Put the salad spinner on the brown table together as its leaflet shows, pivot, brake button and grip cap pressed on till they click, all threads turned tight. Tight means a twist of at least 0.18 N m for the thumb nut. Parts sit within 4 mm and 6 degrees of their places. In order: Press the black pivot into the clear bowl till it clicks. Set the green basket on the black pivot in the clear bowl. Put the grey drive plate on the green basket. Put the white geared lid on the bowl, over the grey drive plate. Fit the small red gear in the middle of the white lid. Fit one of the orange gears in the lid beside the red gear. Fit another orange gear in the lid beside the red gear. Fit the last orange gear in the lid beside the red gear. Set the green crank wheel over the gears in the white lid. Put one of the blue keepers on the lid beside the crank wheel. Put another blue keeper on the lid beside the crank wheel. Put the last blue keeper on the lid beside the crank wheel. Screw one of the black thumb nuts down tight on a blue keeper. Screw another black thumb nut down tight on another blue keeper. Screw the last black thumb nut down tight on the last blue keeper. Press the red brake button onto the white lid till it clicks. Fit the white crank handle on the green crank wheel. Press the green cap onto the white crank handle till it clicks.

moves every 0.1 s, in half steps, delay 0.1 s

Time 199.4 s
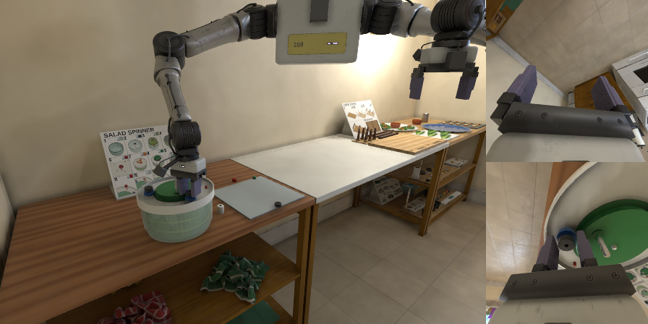C519 R458589431500600500402500521033e438484484 L619518414500600500599500483094e690481452

R501500498500398500500
R500500500500436500500
R500500500
hold
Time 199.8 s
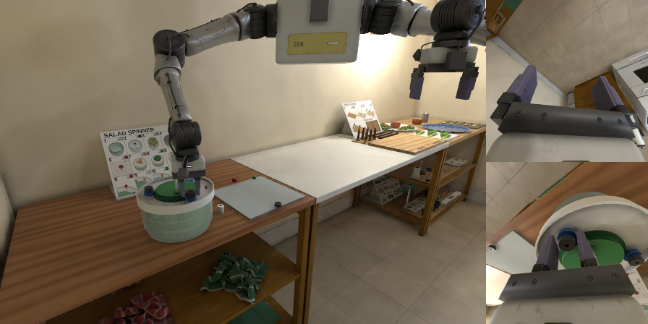C519 R458589431500600500404500472033e438483483 L619518414500600500599500483094e690481452

R500500500500500500467
hold
hold
R500500500
hold
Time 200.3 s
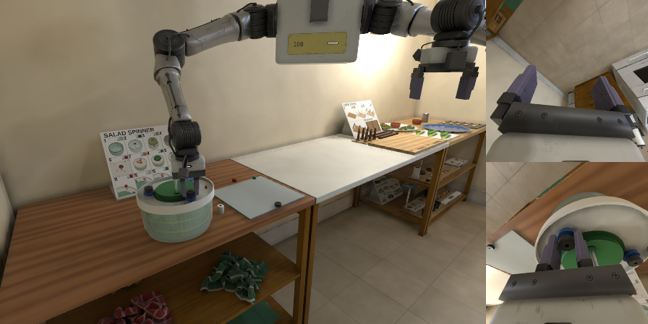C519 R458589431500600500404500472026e438483483 L619518414500600500599500483094e690481452

hold
R500500500500508500500
R500500500500546500500e502498494
R500500500500588500500
